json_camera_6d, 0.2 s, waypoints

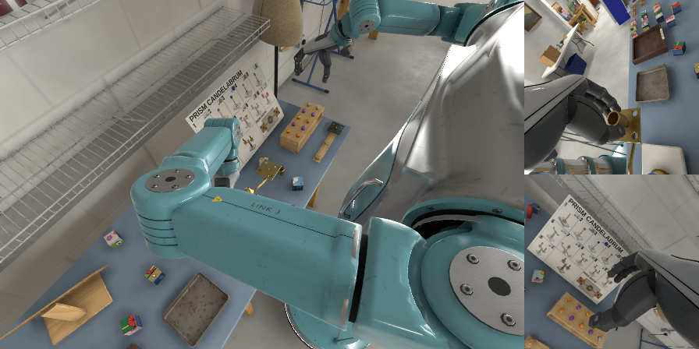R 155 -312 825, 3 56 83, -86 -42 31, 72, tips 15 3 124, 24 90 125, 6 90 125. L -94 105 684, 3 56 83, -1 -83 56, 20, tips 13 -28 124, 24 -63 125, 6 -63 125. Base. Camera 875, -3 -56 -83
{"right": {"position": [0.155, -0.312, 0.825], "rotation": [-0.518, 0.718, -0.466, -0.855, -0.416, 0.310], "gripper": 0.072, "thumb": [0.015, 0.003, 0.124], "index": [0.024, 0.090, 0.125], "middle": [0.006, 0.090, 0.125]}, "left": {"position": [-0.094, 0.105, 0.684], "rotation": [-0.999, 0.026, 0.020, -0.010, -0.831, 0.556], "gripper": 0.020, "thumb": [0.013, -0.028, 0.124], "index": [0.024, -0.063, 0.125], "middle": [0.006, -0.063, 0.125]}, "base": [0.000, 0.000, 0.000]}

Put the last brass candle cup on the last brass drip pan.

{"right": {"position": [0.155, -0.312, 0.824], "rotation": [-0.518, 0.718, -0.465, -0.855, -0.416, 0.309], "gripper": 0.072, "thumb": [0.015, 0.004, 0.124], "index": [0.024, 0.090, 0.125], "middle": [0.006, 0.090, 0.125]}, "left": {"position": [-0.094, 0.105, 0.684], "rotation": [-0.999, 0.047, 0.006, -0.036, -0.830, 0.557], "gripper": 0.005, "thumb": [0.013, -0.032, 0.124], "index": [0.024, -0.062, 0.125], "middle": [0.006, -0.062, 0.125]}, "base": [0.000, 0.000, 0.000]}
